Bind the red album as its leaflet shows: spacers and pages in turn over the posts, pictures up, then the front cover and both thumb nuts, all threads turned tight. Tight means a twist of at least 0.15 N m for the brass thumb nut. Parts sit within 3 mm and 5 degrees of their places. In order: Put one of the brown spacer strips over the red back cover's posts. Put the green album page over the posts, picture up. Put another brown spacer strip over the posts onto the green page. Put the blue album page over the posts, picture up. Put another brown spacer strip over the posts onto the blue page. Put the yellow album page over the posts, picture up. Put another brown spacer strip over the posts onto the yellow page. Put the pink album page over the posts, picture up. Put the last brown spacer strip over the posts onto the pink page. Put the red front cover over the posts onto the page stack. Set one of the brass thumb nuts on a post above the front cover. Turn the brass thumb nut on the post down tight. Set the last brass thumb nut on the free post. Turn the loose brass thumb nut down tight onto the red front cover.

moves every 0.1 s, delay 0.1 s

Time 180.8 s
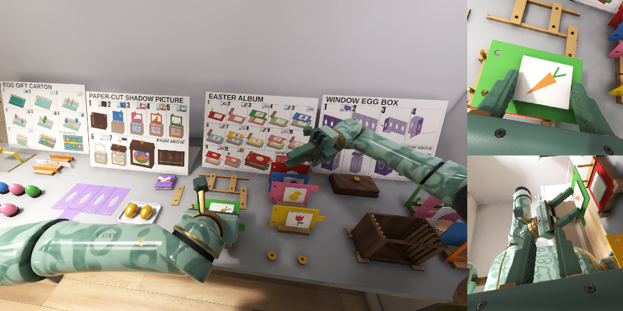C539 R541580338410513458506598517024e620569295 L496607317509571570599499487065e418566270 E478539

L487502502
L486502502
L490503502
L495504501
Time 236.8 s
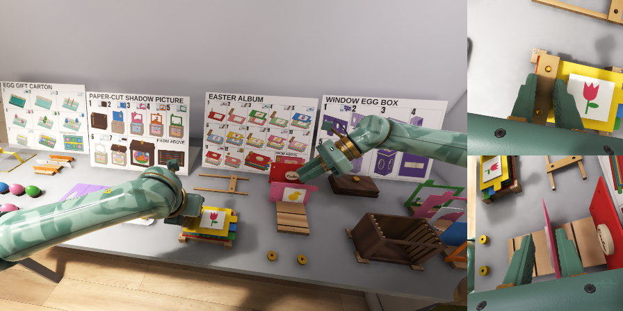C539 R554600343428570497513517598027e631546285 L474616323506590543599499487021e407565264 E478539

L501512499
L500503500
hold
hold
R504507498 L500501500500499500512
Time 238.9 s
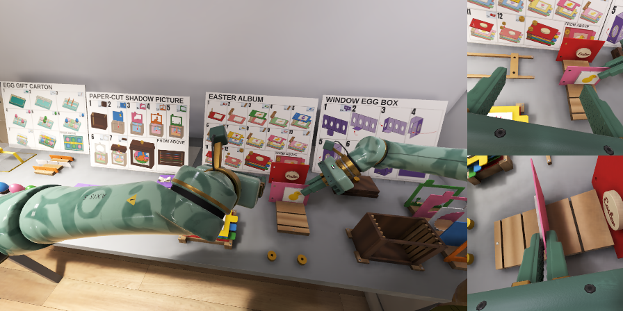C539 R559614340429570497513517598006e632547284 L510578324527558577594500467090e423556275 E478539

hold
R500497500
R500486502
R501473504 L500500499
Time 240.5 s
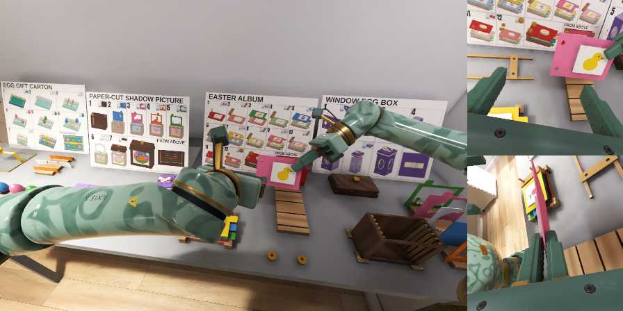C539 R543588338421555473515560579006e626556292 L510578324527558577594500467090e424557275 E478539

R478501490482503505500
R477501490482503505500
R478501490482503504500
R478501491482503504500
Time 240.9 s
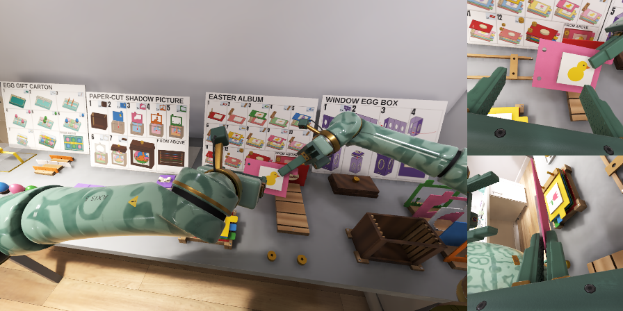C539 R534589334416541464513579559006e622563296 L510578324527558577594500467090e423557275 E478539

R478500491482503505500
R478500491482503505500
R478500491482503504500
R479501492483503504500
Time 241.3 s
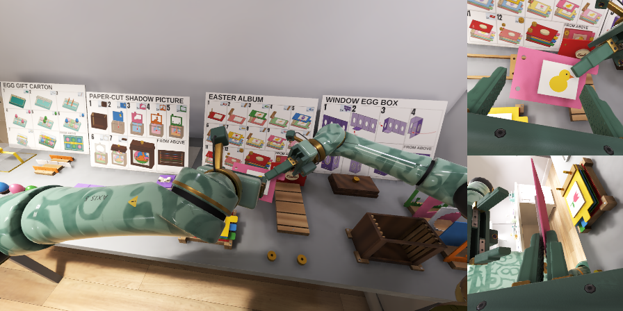C539 R525589330412525459510593535006e618570297 L510578324527558577594500467090e423557275 E478539

R483500493486502504500
R488500495490502503500
R494499497
hold
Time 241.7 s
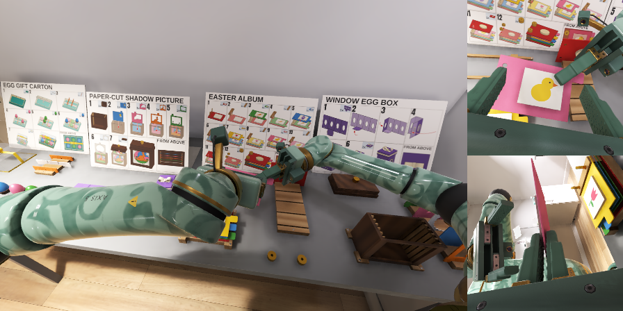C539 R518589328410513458506598517006e615574298 L510578324527558577594500467090e423557275 E478539

R500500500500500500500
R500500500
L500501500500500500496
L500507501
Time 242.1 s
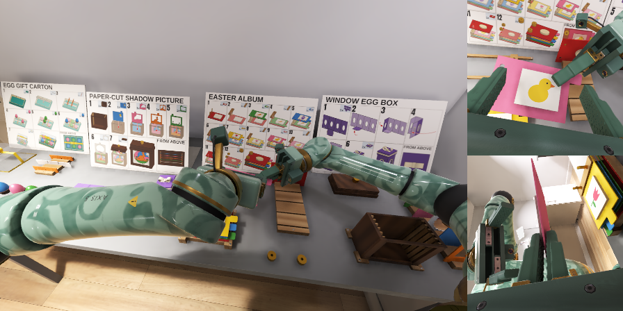C539 R518589328410513458506598517006e615574298 L510578324527558577594500467090e423557275 E478539

L500514502501500500495
L501519502e499517497
L501520502500501499500
L501517502
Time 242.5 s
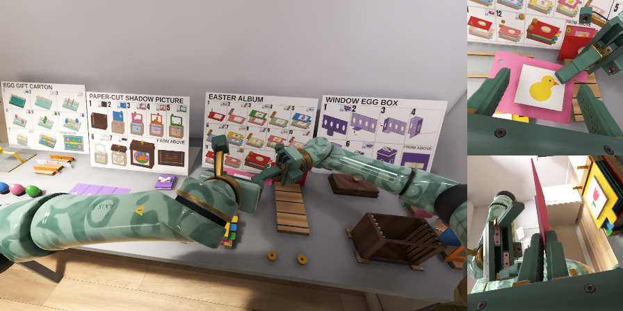C539 R518589328410513458506598517006e615574298 L510585325527557577594500467081e423562274 E478539

L500511502
L500505500
hold
hold
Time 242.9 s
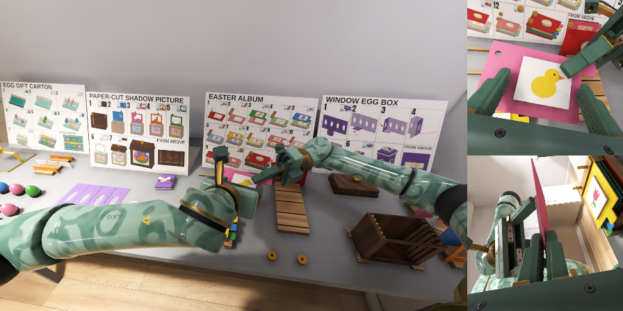C539 R518589328410513458506598517006e615574298 L510589325528557577594499466081e423564273 E478539

L500500500501500500494
hold
hold
L500499499
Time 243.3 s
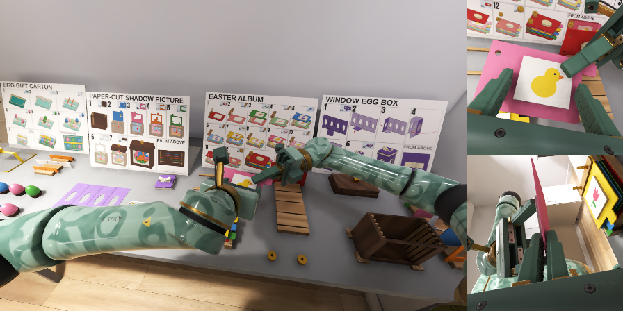C539 R518589328410513458506598517006e615574298 L510589325528556578594500466075e423565273 E478539

L500499499500500500460
L500499499500500500460
L500499500500500500490
L500499500500500500490
L500499500500500500490
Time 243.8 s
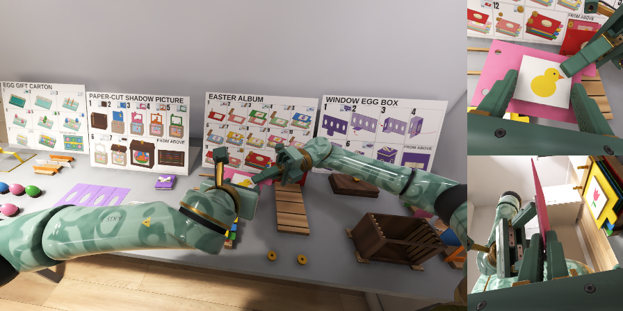C539 R518589328410513458506598517006e615574298 L510589325528557577594500466065e423564273 E478539

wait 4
R500500499500500500518
hold
hold
hold
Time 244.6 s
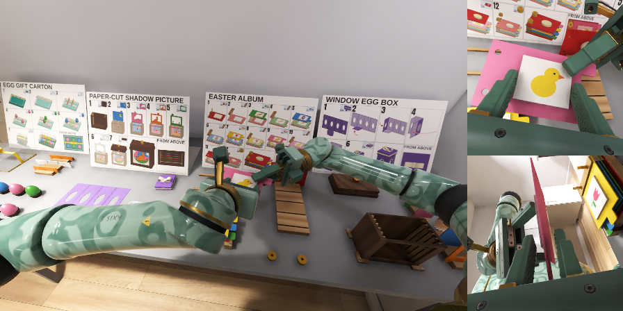C539 R518589328410512458506598517024e615574298 L510589325528557578594499466065e423564273 E478539

R505499502
R513497505
R522495510 L496501497
R531492514 L487504492499499501500
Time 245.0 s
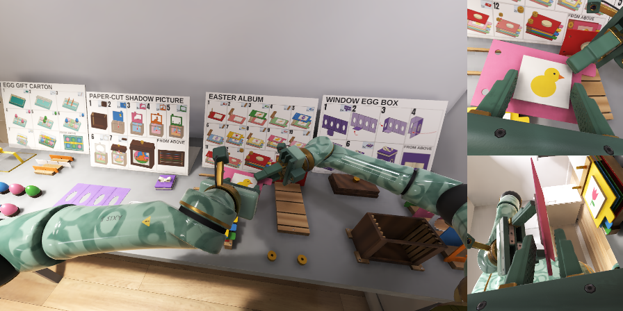C539 R522589329410512458506598517024e617572297 L510589325528557577594499466065e422565273 E478539

R534487516 L480511490497496501500
R533482515 L480519490495493501500
R529482512 L481527490492491502500
R522486509 L482532490490489503500
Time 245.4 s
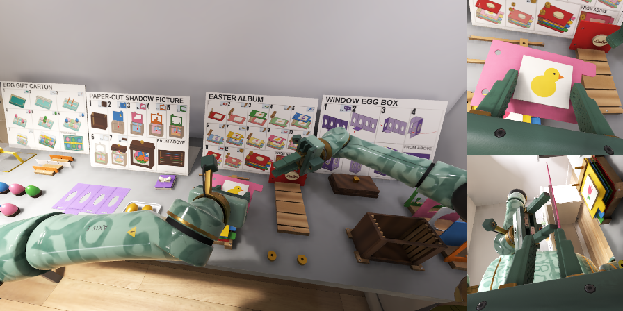C539 R536583336410513458506598517024e620567296 L502595321522561576596499473065e418568270 E478539

R513491506 L484530491491489503500
L487524492493491502500
L492514495496495501500
L496506497
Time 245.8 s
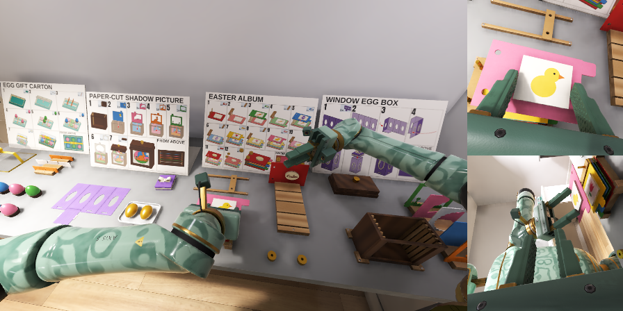C539 R540580338410513458506598517024e620566296 L496607318510570571599500486065e419572269 E478539

L499501499
hold
hold
L494500500500499500500
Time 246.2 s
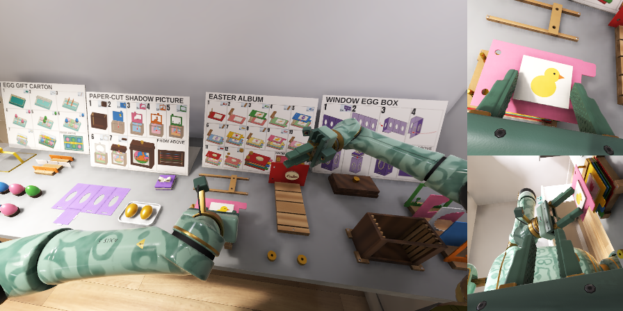C539 R540580338410512458506598517024e620566296 L496608318509571570599500487065e419572268 E478539

L488501501
L486501501500500499500
L488501501500500499500
L493503500
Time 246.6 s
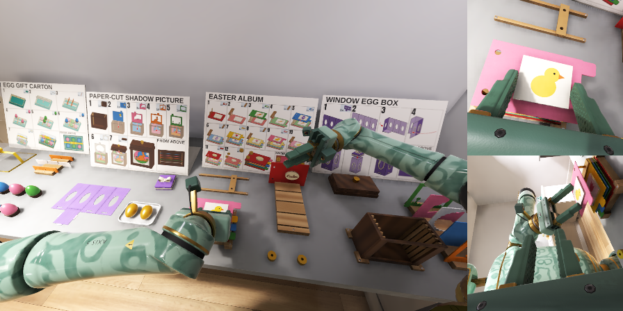C539 R540580338410512458506598517024e620566296 L491608318510571570599499488065e414572266 E478539

L498504500
L500503500
hold
hold
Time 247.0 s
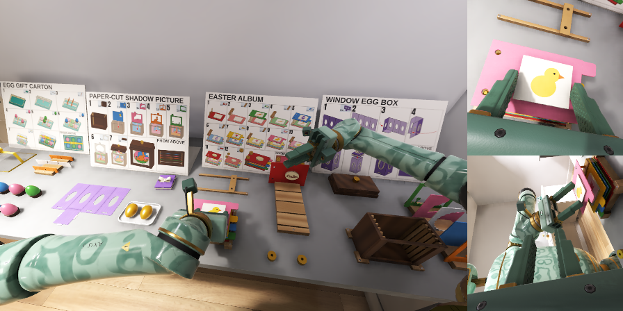C539 R540580338410512458506598517024e620566296 L490610318509571570599499488065e414572266 E478539

hold
L500500499
L500501499
L500503499
L500505499
L500506499
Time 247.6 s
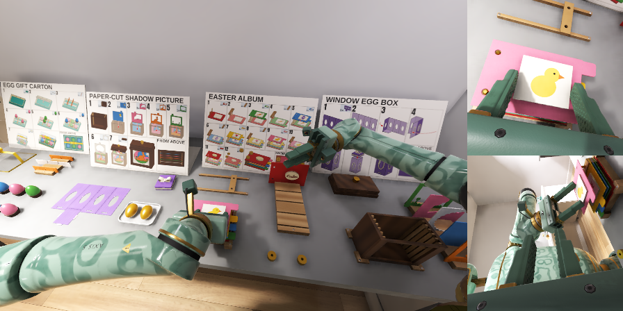C539 R540580338410512458506598517024e620566296 L490611318509571570599499488065e414573265 E478539

L500507499
L500510499
L500512500
L500508500
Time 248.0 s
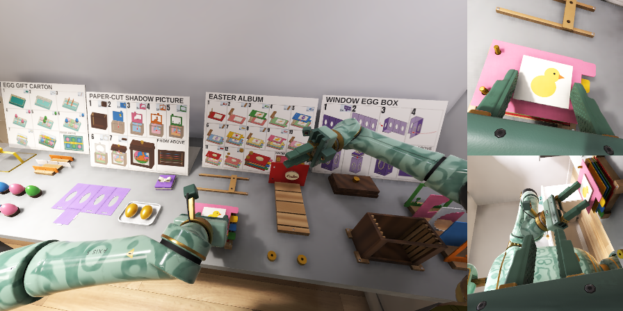C539 R540580338410512458506598517024e620566296 L490615318509571570599499488065e414575264 E478539

hold
hold
R502502503504499499500 L500500499500500499512
R505504506509498498500 L500498499500500499513
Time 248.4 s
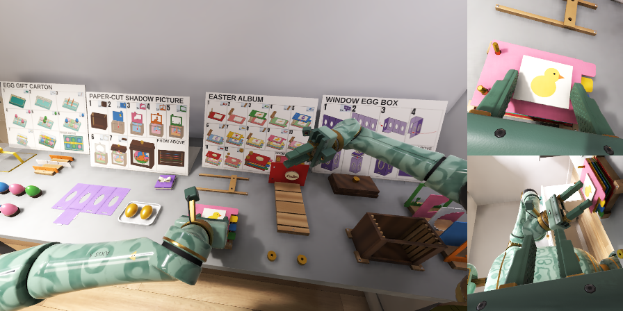C539 R541580339410514458506598519024e620566297 L490616318509571570599499488069e414576264 E478539

R507506509513498497500 L500489499
R509508511516498496500 L500478500
R510509513518497495500 L501473504
R510509513518497495500 L503477509500500500494
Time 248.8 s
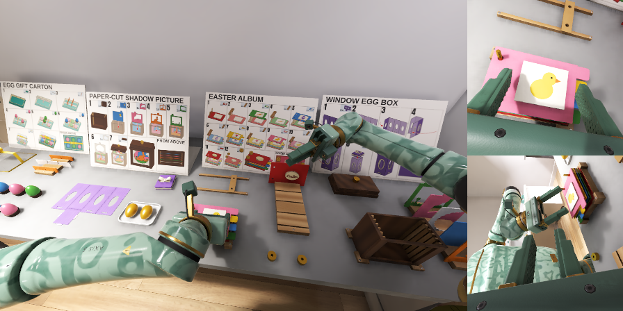C539 R544584344413528459510591540024e619565299 L490608319510570570599499488078e413572266 E478539

R509509513518497496500 L507489521
R510508513518497496500 L510502532500500501492
R510508514518498495500 L513509541
R510508514518498495503 L515511545500501500492
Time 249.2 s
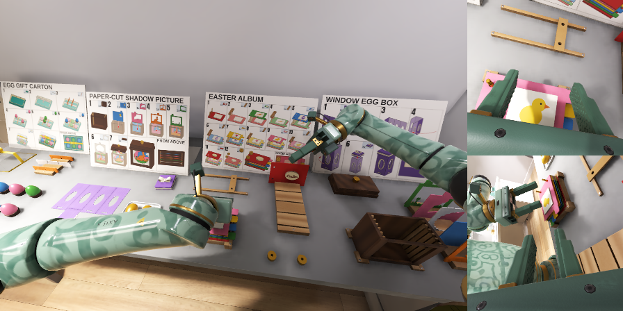C539 R548587349417543465513576563024e618563300 L494608331509571570599500488064e420569270 E478539

R510509514518497495500 L515511547
R510508514518497496500 L515511547501501500493
R510508514518498496500 L515511546
R511508514518498496500 L514511543501500500496
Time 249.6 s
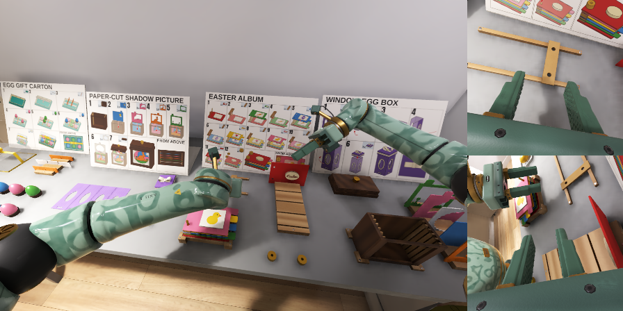C539 R553591356421556476515556582027e618562300 L500613351509571570599500487049e434569275 E478539

R510507514518497495500 L511508535
R510507515518497495500 L508506526
R510507515518498496500 L504502514501501500500
R510507514516498496500
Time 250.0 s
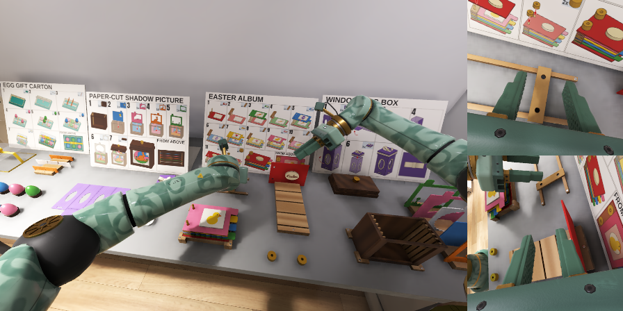C539 R557595362426566489514532594027e619561299 L504616363509571570599500487045e444568277 E478539

R508505511514498496500
R505503508510499497500
R502502504505499499500
R501500501
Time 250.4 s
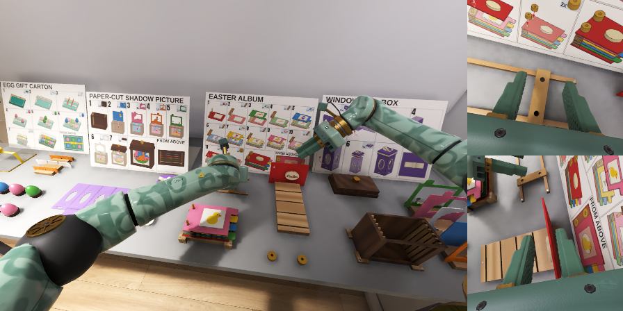C539 R559597366429570497512517598027e620560299 L504616363510571570599500487045e444568277 E478539

hold
R500499499
L500501499500500500497
L500508500
L500515500
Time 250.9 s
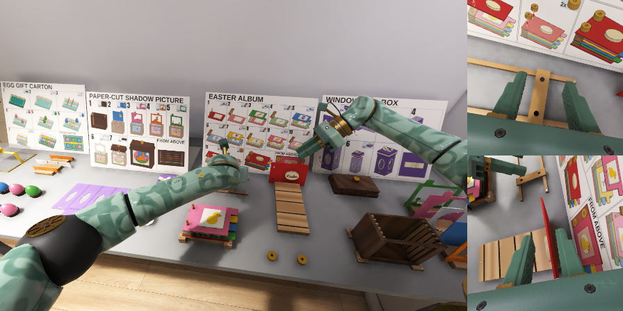C539 R560597366428570497512517598027e620560299 L504616363510571570599500487045e445569277 E478539

L500519499
L501519499
L501516499500500500494
L500510499
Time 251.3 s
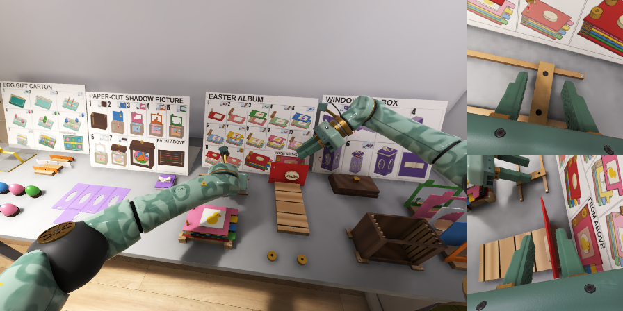C539 R560597366428570497512517598027e620560299 L504624363510571570599500487036e447572275 E478539

L500505499
hold
hold
L499499500500500500496
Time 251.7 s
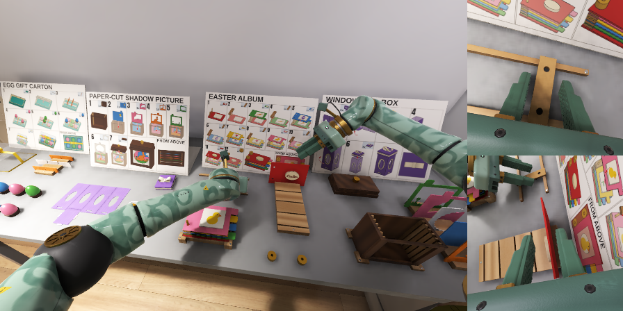C539 R560597366428570497512517598027e620560299 L504627363510571570599500487036e447573275 E478539

hold
hold
L500499500500499500468
hold
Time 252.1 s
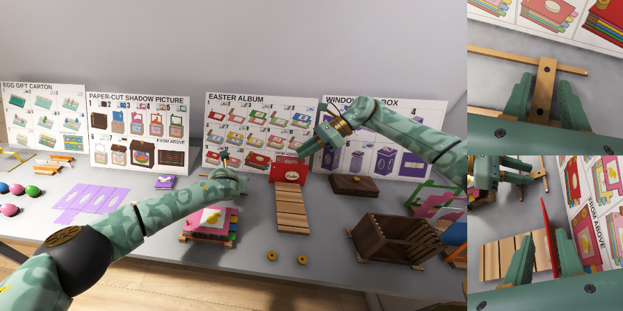C539 R560597366428570497512517598027e620560299 L504627363510571570599500487021e447573275 E478539

hold
L500500499
hold
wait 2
L500486499
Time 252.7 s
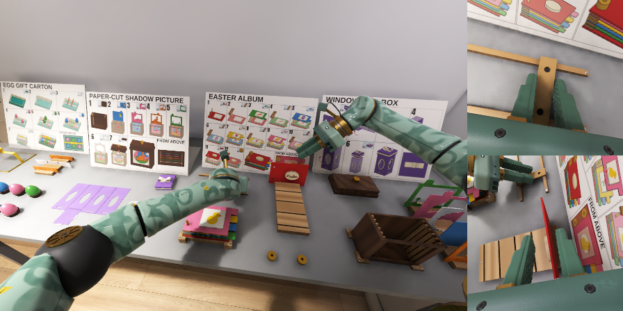C539 R560597366428570497512517598027e620560299 L504627363509571570599500487021e447573275 E478539

L499472499
L498465497
L498467494
L496474490
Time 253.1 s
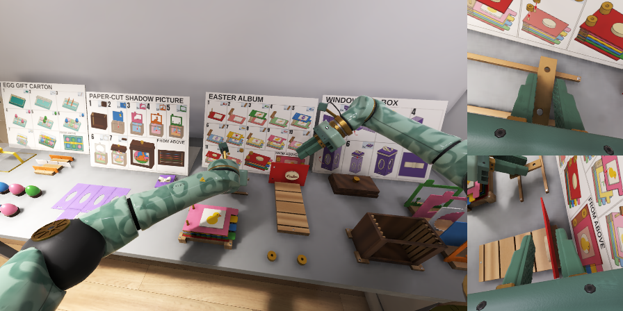C539 R560597366428570497512517598027e620560299 L503616362509571570599500487021e443568277 E478539

L493482484
L487489472
L482493460
L478497452
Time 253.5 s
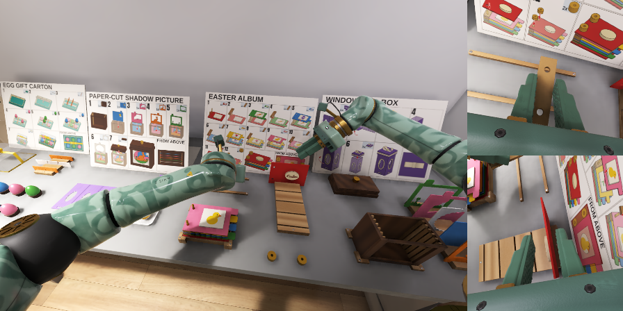C539 R560597366428570497512517598027e620560299 L499608353509571570599500487021e431567274 E478539

L477499449
L477501449
L478501451
L482501460
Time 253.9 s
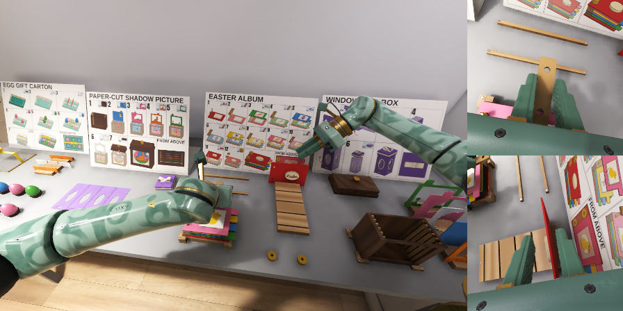C539 R560597366428570497512517598027e620560299 L490608332509570570599500487021e415570267 E478539

L487501471
L493501484
L498501494
hold
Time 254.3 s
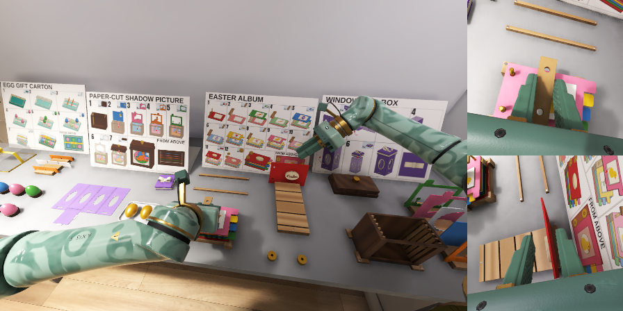C539 R560597366428570497512517598027e620560299 L485608322509571570599500487021e410571264 E478539

hold
L489501501
L478503502501500500500
L473503502
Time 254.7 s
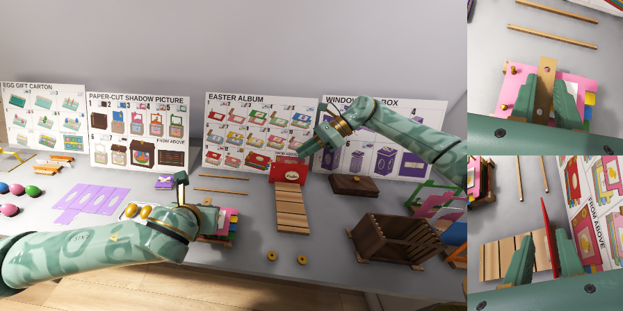C539 R559597366428570497512517598027e620560299 L482608322509571570599500488021e406570262 E478539

L476503502
L486504502
L496504500
L500503500
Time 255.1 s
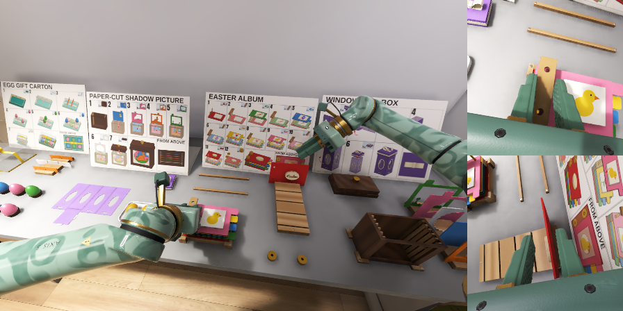C539 R560597366428570497512517598027e620560299 L474610323509570570599500487021e402570258 E478539

L500501499
hold
hold
L499500500
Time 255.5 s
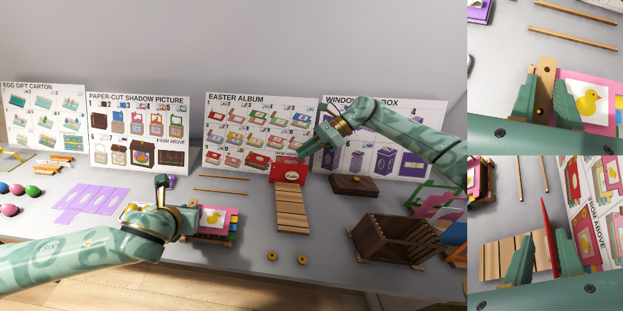C539 R560597366428570497512517598027e620560299 L474611323509570570599500487021e402570258 E478539

L499501500
L499503500
L500505500
L500506500
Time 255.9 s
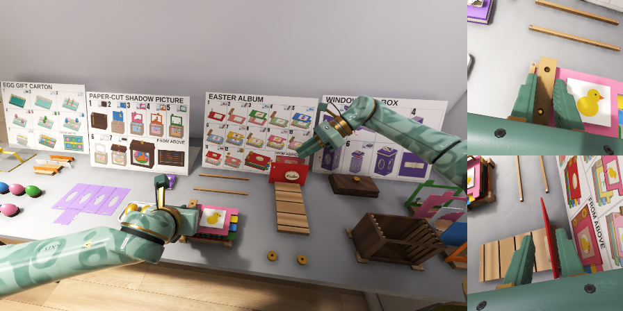C539 R560597366428570497512517598027e620560299 L474612323509570570599500487021e402571257 E478539

L501506499
L500509499
L500510499
L500506500
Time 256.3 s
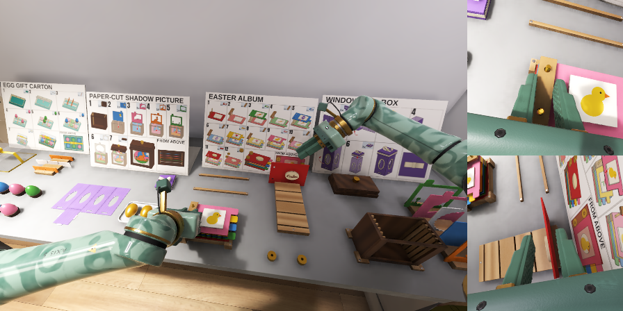C539 R560597366428570497512517598027e620560299 L474616323509570570599500487021e402573257 E478539

hold
hold
R506508498 L500501500500499500512
R513516495500501500497 L500499500500499500514
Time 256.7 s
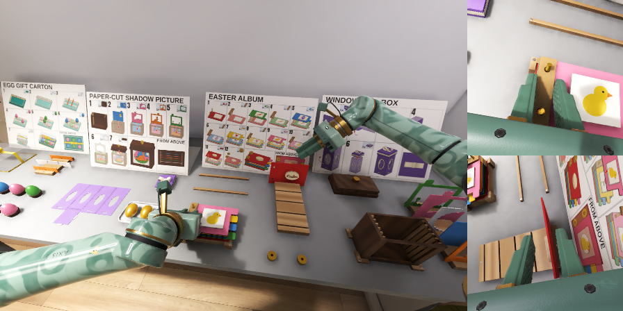C539 R560598366429570497512517598027e620560298 L474616323509570571599500488025e402573257 E478539

R517524494 L501489499
R517527493 L502476500500500500506
R510525494 L509467500502502500500
R504519495500500500496 L519465501503503500510
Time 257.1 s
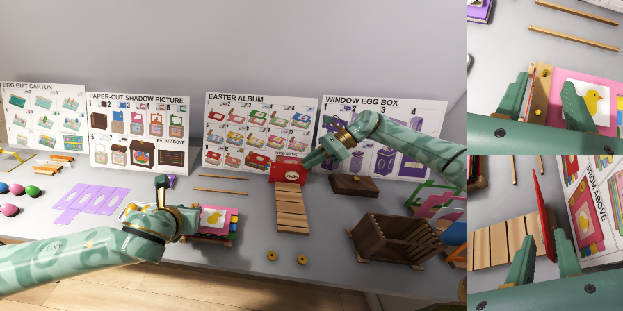C539 R566608363428570497513517598024e623561295 L475608323509570571599500487041e402569259 E478539

R500511497 L530465502504505499500
R500503499500500500480 L539466503505507499509
L543466503506507499500
L544467502506507498510
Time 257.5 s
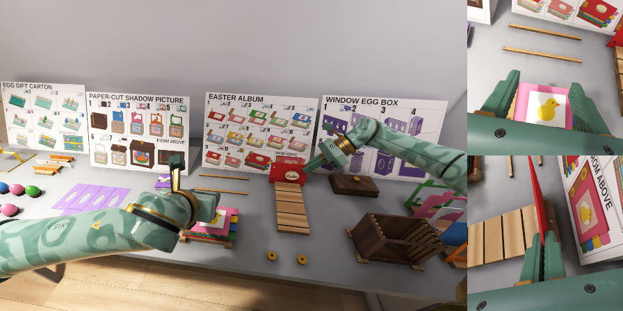C539 R566611363428570497513517598002e623562295 L491593324516565575598500479060e411563267 E478539

L543467502506507498500
L540468502505507499504
L534474501504506499500
L524481501503504499500
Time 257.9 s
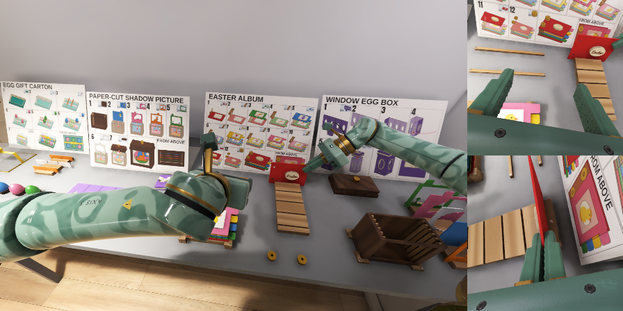C539 R566611363428570497513517598002e623562295 L507580325525559577595500469074e422557274 E478539

L512490500502502499500
hold
hold
hold
R501487502
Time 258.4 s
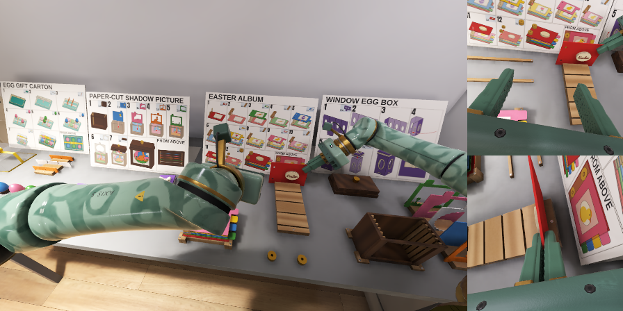C539 R566611363428570497513517598002e623562295 L511578326527557577595500468074e425556275 E478539

R501472504
R501458507
R500451507499500500500
R497452504497501501500
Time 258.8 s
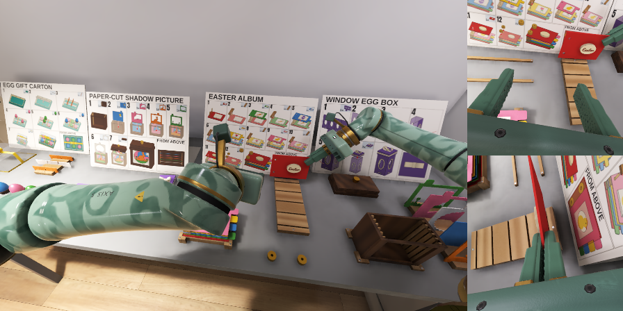C539 R567598365428570497513517598002e622558296 L511578326527557577595500468074e425556275 E478539

R492461499494501502500
R486477491489501503500
R480491485485502504500
R477500480483503504500
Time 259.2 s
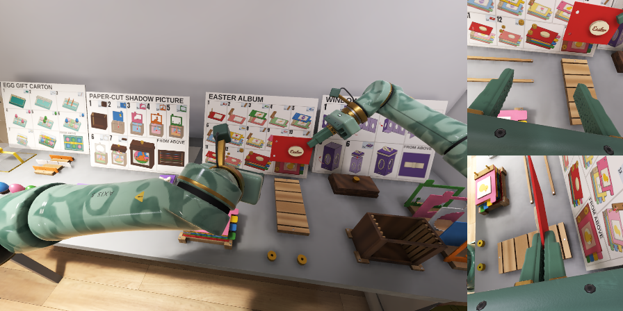C539 R563585363426567491514529595002e620557299 L511578326527557577595500468074e425557275 E478539

R476502478482503505500
R476503478482502505500
R476503479482502505500
R476503479482503505500 L500499500
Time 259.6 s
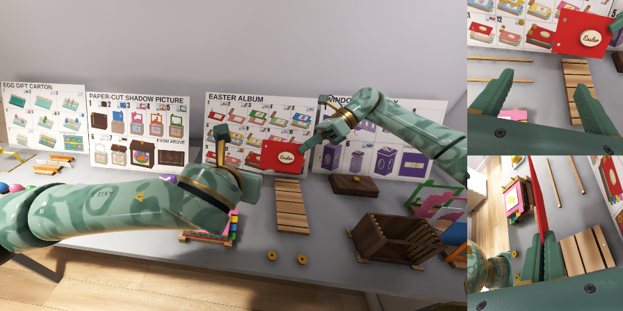C539 R552586354422558477515554583002e620560299 L511578326527557577595500468074e425557275 E478539

R476502478482503505500
R476502478482503505500e499506499
R476502479482503505500
R476502480482503505500
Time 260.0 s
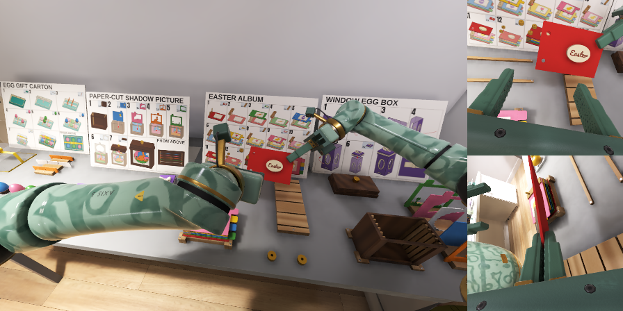C539 R542588345417545467514575565002e619564299 L511578326527557577595500468074e425556275 E478539

R477502480482502505500
R477502480482502505500
R477502480482503504500
R476502480482503504500
